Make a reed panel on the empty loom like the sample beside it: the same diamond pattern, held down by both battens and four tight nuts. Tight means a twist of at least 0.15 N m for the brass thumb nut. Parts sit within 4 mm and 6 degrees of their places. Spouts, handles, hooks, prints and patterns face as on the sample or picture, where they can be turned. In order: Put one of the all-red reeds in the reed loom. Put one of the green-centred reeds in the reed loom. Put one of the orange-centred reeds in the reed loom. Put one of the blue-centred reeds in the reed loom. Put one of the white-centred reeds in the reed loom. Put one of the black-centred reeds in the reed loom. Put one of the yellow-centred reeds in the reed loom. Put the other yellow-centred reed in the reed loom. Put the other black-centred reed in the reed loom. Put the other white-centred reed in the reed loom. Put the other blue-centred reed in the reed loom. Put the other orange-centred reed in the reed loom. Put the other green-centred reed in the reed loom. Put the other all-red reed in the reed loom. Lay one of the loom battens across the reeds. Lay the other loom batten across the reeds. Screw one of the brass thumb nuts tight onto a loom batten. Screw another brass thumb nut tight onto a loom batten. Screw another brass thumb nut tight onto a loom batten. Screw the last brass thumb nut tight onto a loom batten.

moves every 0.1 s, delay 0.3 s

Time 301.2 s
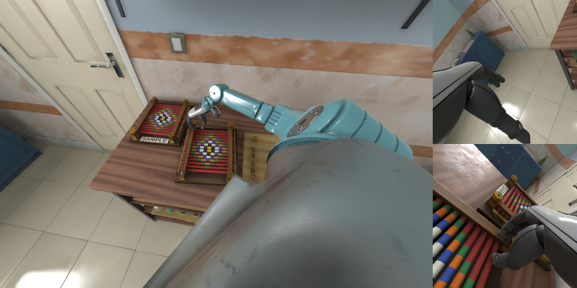C551 R478633387500600500401500513033t515523624i524571625m506571625e554580339 L386577214500600500579500438096t515512623i521394624m504394625e414537126 E448551

R483501501500498500500m500505502
R484501505m500507502
R484501512500499500500m500509503
R485501522500499500500m500512503
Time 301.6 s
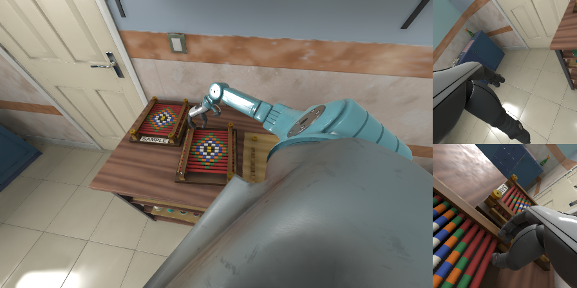C551 R475633388500600500401500510030t515523624i524571625m506565623e550580340 L386577214500600500579500438096t515512623i521394624m504394625e414537127 E448551

R489500516501499500500m499515505
R495501495501499500500m499517505
R507501479500499500500m499511502
R520499480500499500500m500499499
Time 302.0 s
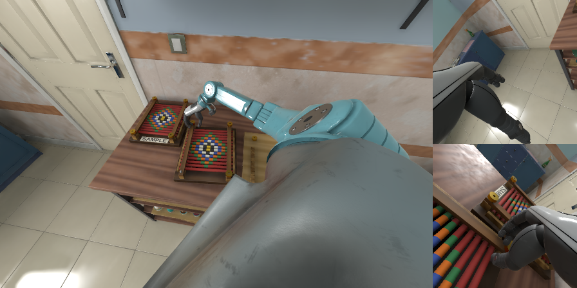C551 R470633393500600499400500508029t515523624i524571625m507564623e541579342 L386577214500600500579500438096t515512623i521394624m504394625e414537127 E448551

R525499493500498500500m500494498
R522501506m501493498
R513501510500498500500m500496499
R502500506
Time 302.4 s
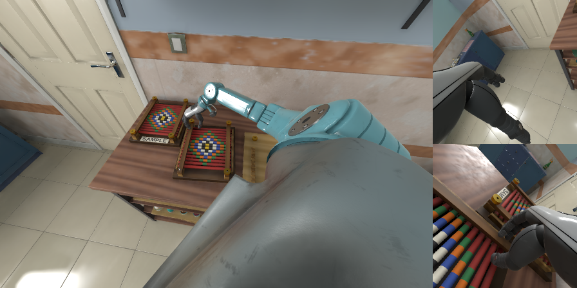C551 R474633386500600500400500506036t515523624i524571625m506577626e551580339 L386576214500600500579500438096t515512623i521394624m504394625e414537127 E448551

R492499500500498500500
R486500497
R484500499500499500500
R485500503500499500500
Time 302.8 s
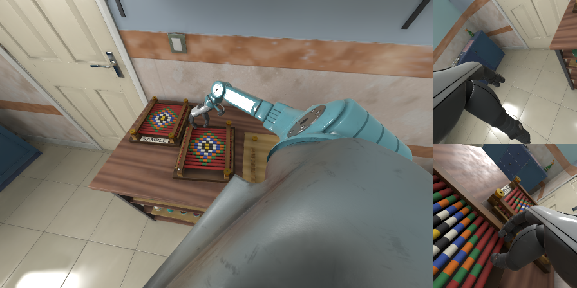C551 R478633389500600500400500504033t515523624i524571625m506572625e551579340 L386577214500600500579500438096t515512623i521394624m504394625e414537126 E448551

R486501510500498500500
R487501519500498500500
R490502518
hold
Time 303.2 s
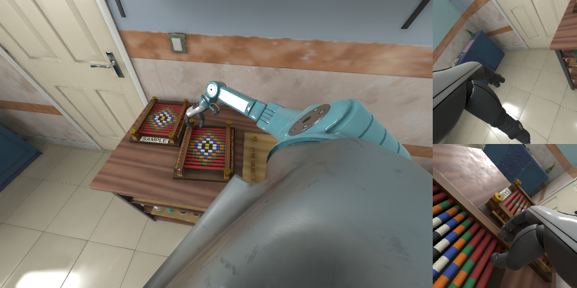C551 R472633389500600500400500502033t515523624i524571625m506571625e543580341 L386577214500600500579500438096t515512623i521394624m504394625e414537127 E448551

R499500503
Rm500499500
hold
R500500501500501500500t500499500i500501500m500499500
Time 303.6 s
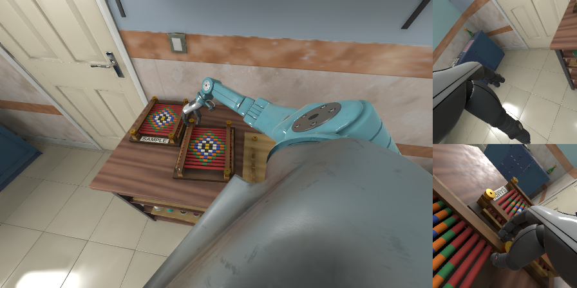C551 R469634394500600500400500500033t515523624i524571625m506572625e536578342 L386577214500600500579500438096t515512623i521394624m504394625e415537127 E448551

R497500502500505500500
R494500503500510500500
R494500506500515500500
R496500510500518500500
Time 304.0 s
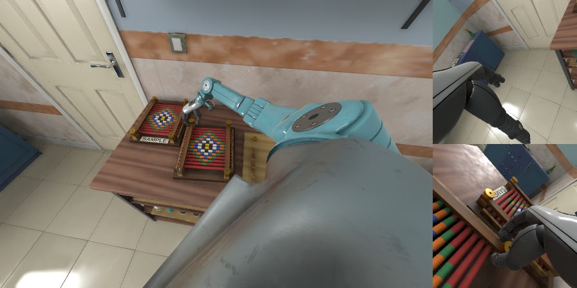C551 R468634395500600500400500503034t515522624i524571625m507572625e536578342 L386577214500600500579500438096t515512623i521394624m504394625e415537127 E448551

R499500511500519500500
R501500510500520500500
R501500506501524500500
R500500502501528500500
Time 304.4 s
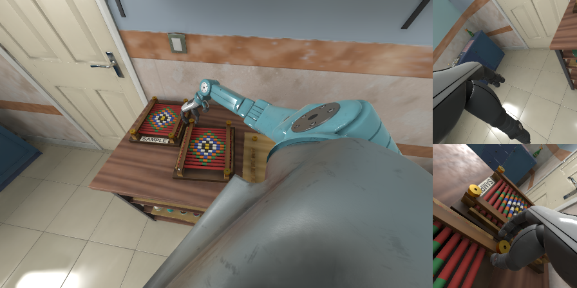C551 R467634398500600500404501527034t515522624i524571625m506572625e537579342 L386577214500600500579500438096t515512623i521394624m504394625e415537126 E448551

R499500499500529501500
R499500499500526501500
R500500500500516500500
hold
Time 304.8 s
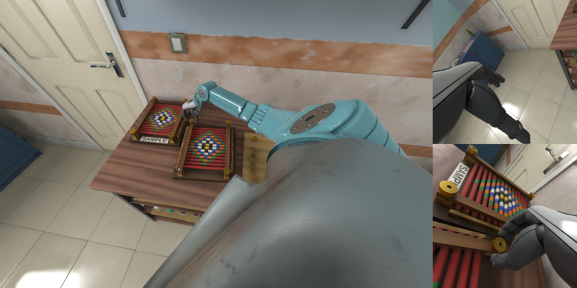C551 R467634400500600500420500560034t515522624i524571625m506572625e541582339 L386577214500600500579500438096t515512623i521394624m504394625e414537126 E448551

R500500500500501500500
hold
R500500500
R500500500t501505500i500494500m500494500
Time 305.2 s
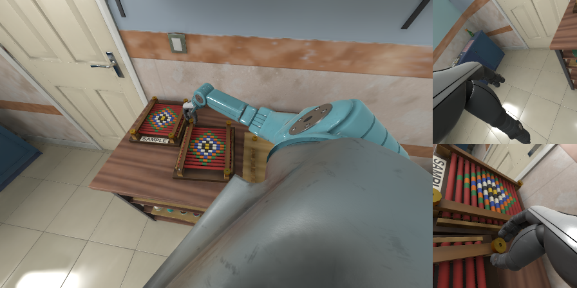C551 R467634400500600500429500571034t515522624i524571625m506572625e541583338 L386577214500600500579500438096t515512623i521394624m504394625e415537126 E448551

R499500499t501511500i500490500m500490500
R499500498499500500500t501509499i499496499m500496499
Rt500499500i500498500m500499500
Rt501508498i499494499m500495498
R500500499t503523492i498486496m499487495
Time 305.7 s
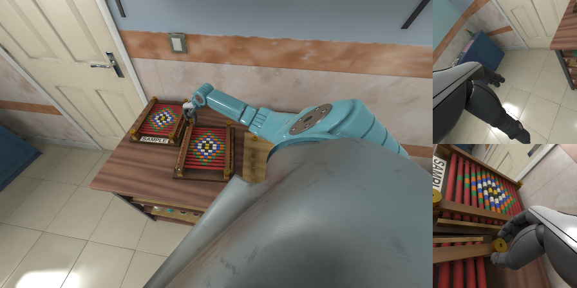C551 R466634399500600500429500571023t515527624i524565626m506565625e541583338 L386577214500600500579500438096t515512623i521394624m504394625e414537126 E448551

R501500498t505536485i497480493m499481492e504498502
R502500497t505537483i497480492m499481491
R503500496i497480492m499480491
R505500494i497479492
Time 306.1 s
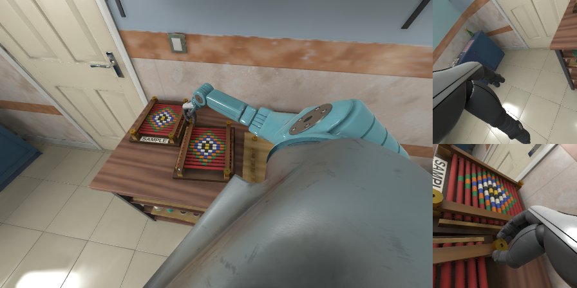C551 R467634399500600499429500571019t515530623i524564625m506564625e541583338 L386577214500600500579500438096t515512623i521394624m504394625e415537126 E448551

R507500492
R508500491t506533485m500478490
R508500491
R508500491t505530486i496480492m501480490
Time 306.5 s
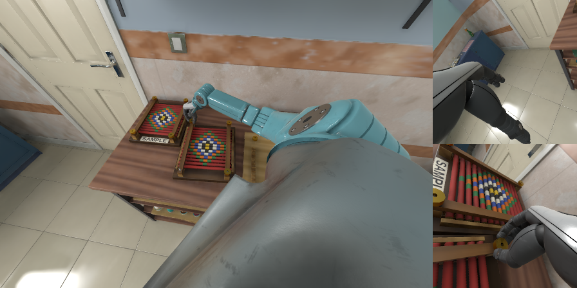C551 R468634398500600500429500571018t514532623i524565626m504565625e544583338 L386576214500600500579500438096t515512623i521394624m504394625e415537126 E448551

R508500491t505529488i496481493m503481491
R508500490t505527489
R508500491t504526489i497481493
R507500492t504526489m499482492
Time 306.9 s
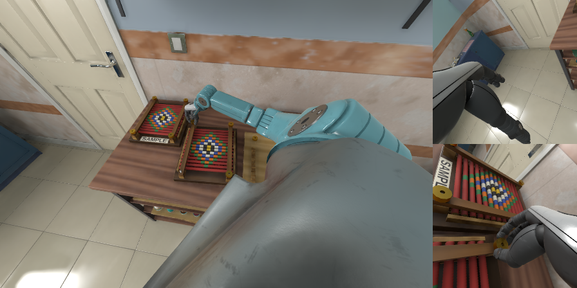C551 R470633395500600500429500571018t514532623i524565626m504565625e548583337 L386576214500600500579500438096t515512623i521394624m504394625e415537126 E448551

R506500493t503526490i498482494
R506500493t503525490
Rt503526490
R502501498
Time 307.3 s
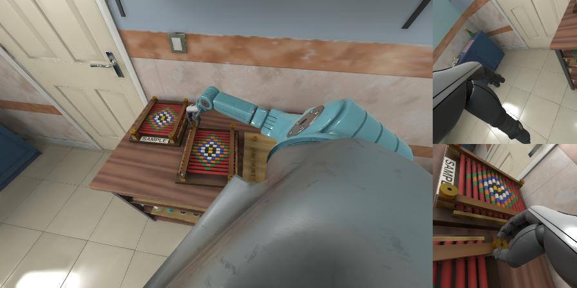C551 R472633393500600500429500571018t515531623i524565626m506565625e551583336 L386576214500600500579500438096t515512623i521394624m504394625e415537126 E448551

hold
R500500500
Rt503525490i496484494m500484493
hold
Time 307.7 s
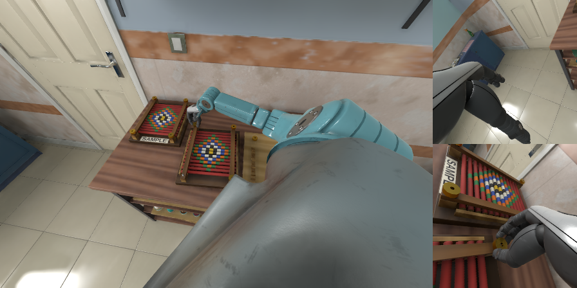C551 R473634392500600500429500571018t515531624i526564626m506565625e551583337 L386576214500600500579500438096t515512623i521394624m504394625e415537126 E448551

Rt503525491i496485495m500485494
R501500499500502500500m499486494
R500500499500513500500
R500500499500525500500
R500500500500531499500
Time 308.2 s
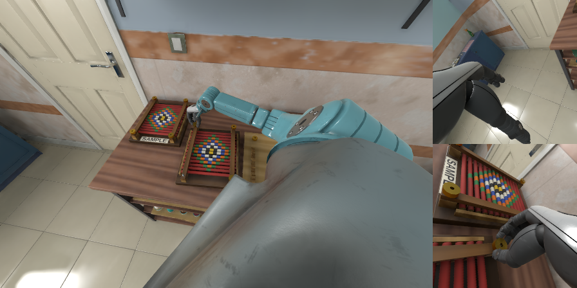C551 R473634392500600499430500572019t515530624i524563626m507564625e551583337 L386576214500600500579500438096t515512623i521394624m504394625e415537126 E448551

R500500500500532499500t507525491i497487495
R500500500501533500500
R500500500500490500500t510524491
hold
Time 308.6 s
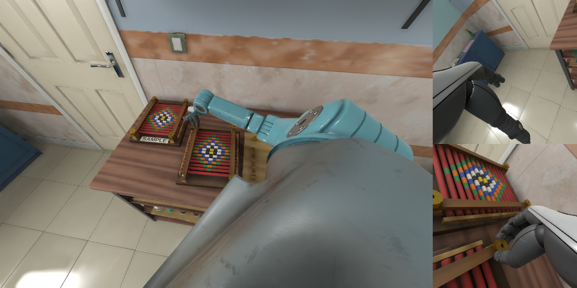C551 R473634392500600499463501593019t510530624i524562625m506565625e545588333 L386576214500600500579500438096t515512623i521394624m504394625e415537126 E448551

hold
hold
hold
R499500500500508501500t507531487i497484494m500484492
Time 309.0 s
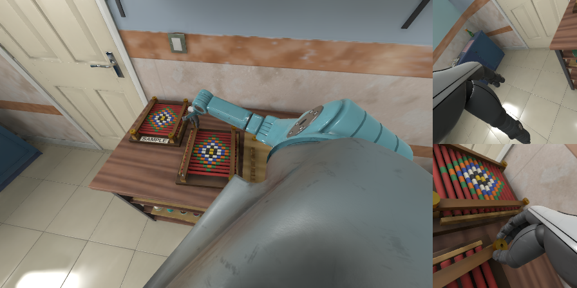C551 R472634392500600499454501589019t514529624i524563625m506564625e546588334 L386576214500600500579500438096t515512623i521394624m504394625e414537126 E448551

R499500500501516501500t508532486m499483492
R498500500501520500500t508533486i497483493m499483492
R499500500500520500500i497484494
R499500500500513500500t511532487
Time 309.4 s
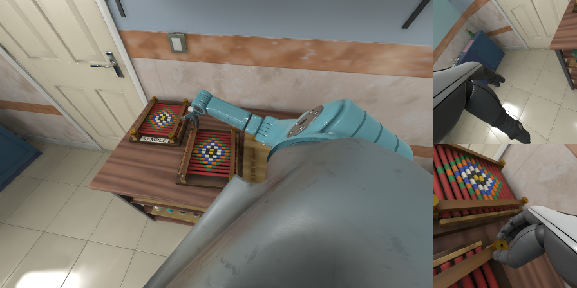C551 R472634392500600500464500593019t512529624i524562625m506564625e545589333 L386576214500600500579500438096t515512623i521394624m504394625e414537126 E448551

R500500500500506500500
Rt513531488i498486495
Rt513530488i498487495m500483492
Rt508528489
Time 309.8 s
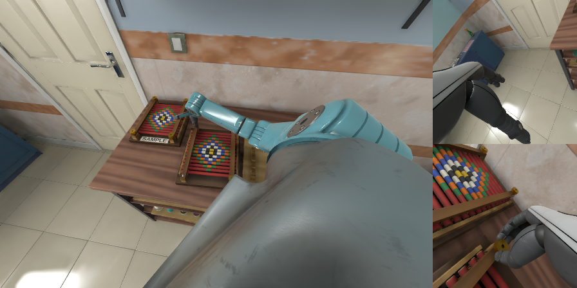C551 R472634392500600500481500598019t510529624i523561625m506565625e541591331 L386576214500600500579500438096t515512623i521394624m504394625e415537126 E448551

R500500500500504500500t506526490i497489496m500484493
R500500500500511500500
R500500499500517500500t505525490i498490496
R500500499500519500500
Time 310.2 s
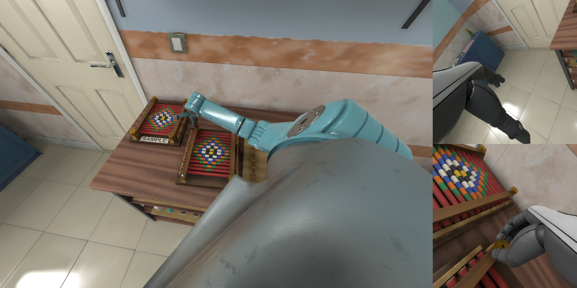C551 R472634392499600500483500599018t517530624i524560625m506565625e540591331 L386576214500600500579500438096t515512623i521394624m504394625e414537126 E448551

R500500500500515500500
R501499499500508499500t500525490i498490496m499480491
Rt500528488i498489496m498479490
Rt496521490m498478489
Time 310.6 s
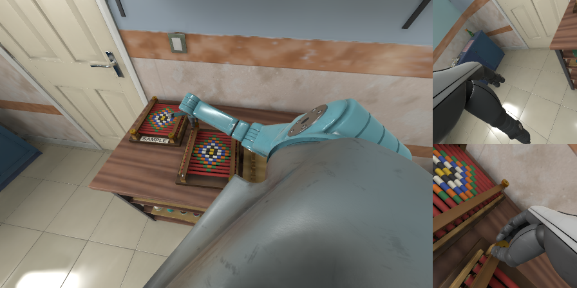C551 R472634392499600500506500600013t520533623i523558624m507566625e534592329 L386576214500600500579500438096t515512623i521394624m504394625e415537126 E448551

Rt496522490i499490497m498481493
Rt495509496i499492497m500487495
R501491498t494505498i499494498m500491496
R500482498t493493503i499501500m501500499
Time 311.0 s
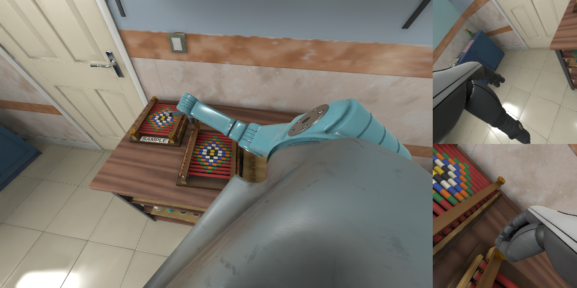C551 R472634392500600500509500600000t524548618i523554623m505558623e533592329 L386576214500600500579500438096t515512623i521394624m504394625e415537126 E448551

R500481498t493482506i500507501m501507501
Rt494481506i501508501m501511503
R500498501
Rm500504501
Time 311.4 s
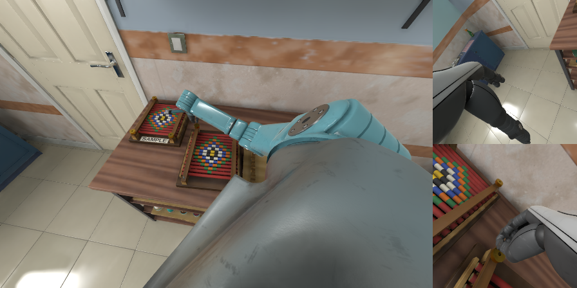C551 R472629392500600500508500600000t518543620i523558624m506557623e533592331 L386576214500600500579500438096t515512623i521394624m504394625e414537127 E448551

hold
Rt500499500
Rt500499500i500501500
R500500500500498500500t500493500i500506500m500506500
R501500500500495500500t500492500i500507500m500507500
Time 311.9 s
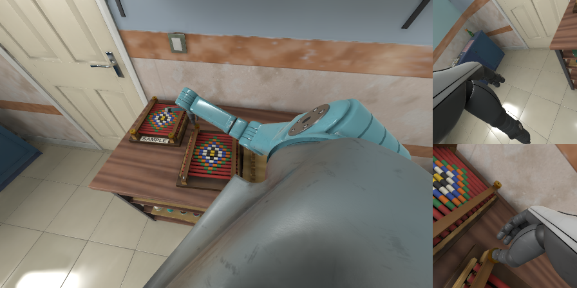C551 R472628392500600500508500600020t515529624i524565625m506565625e533591331 L386576214500600500579500438096t515512623i521394624m504394625e415537127 E448551

R501500500500490500500i500506500e513497504
R501500499500486500500
R502500499500483500500
R502500499499482501500
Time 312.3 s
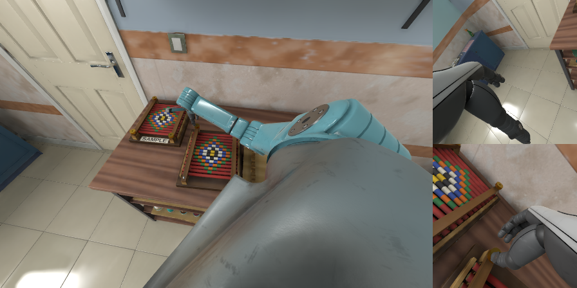C551 R472628392500600500501500600034t515522624i524571625m506571625e536591331 L386576214500600500579500438096t515512623i521394624m504394625e415537126 E448551

R502500500499482501500
R502499500500482500500
R502500500500482500500
R502500499500482500500
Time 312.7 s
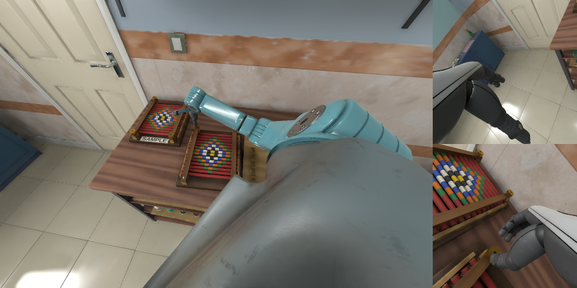C551 R473628392500600499476501597035t515521624i524572625m506572625e543589333 L386576214500600500579500438096t515512623i521394624m504394625e415537126 E448551

R503500500500482500500
R502500500500483501500
R501500500500486501500
R501500499500490500500
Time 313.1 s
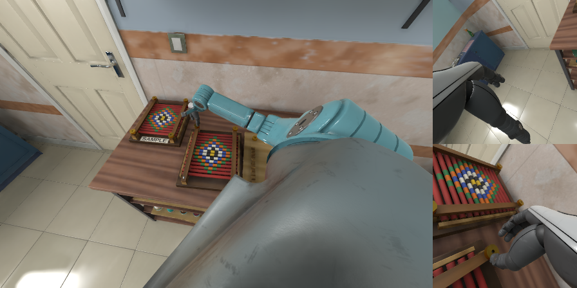C551 R474628392500600500452500587035t515521624i524572625m506572625e549586335 L386576214500600500579500438096t515512623i521394624m504394625e415537126 E448551

R501500500499494500500
hold
R500499500500500500500
hold
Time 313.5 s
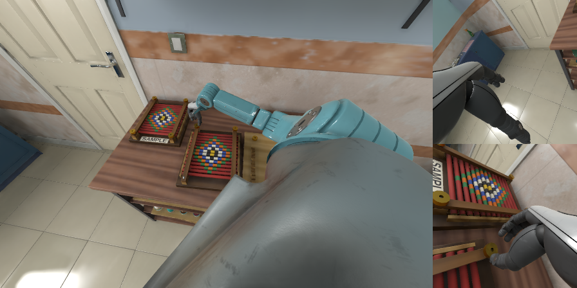C551 R474628392500600499438500579035t515521624i524572625m506572625e552584336 L386576214500600500579500438096t515512623i521394624m504394625e415537126 E448551

hold
R500506498t500501500
R500512496t501506500i500497500m500498500
R500514495500499500500t500501500i500499500m500499500
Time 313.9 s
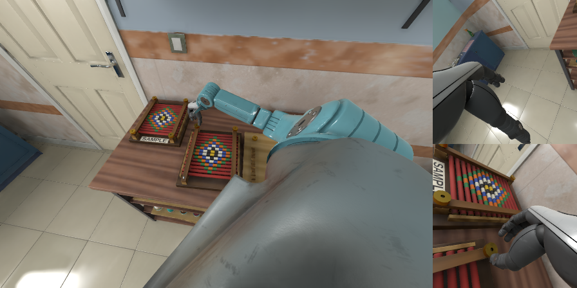C551 R474628392500600499438500579035t515521624i524572625m506572625e552584336 L386576214500600500579500438096t515512623i521394624m504394625e415537126 E448551

R500512495t500506499i500497499m500497499
R500508497t500498500i500501500m500500501
R500504499i500501500
Rm500501501
